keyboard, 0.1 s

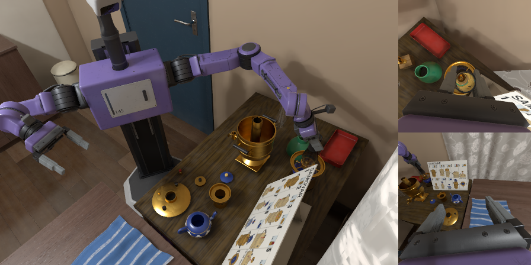R -418 590 480, 79 49 -37, -39 -6 -92, 94. L 386 770 640, 52 85 -11, -20 0 -98, 37. Base. Camera 1024, -5 73 68, 100 7 0

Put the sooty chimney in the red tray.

L> r11 x6
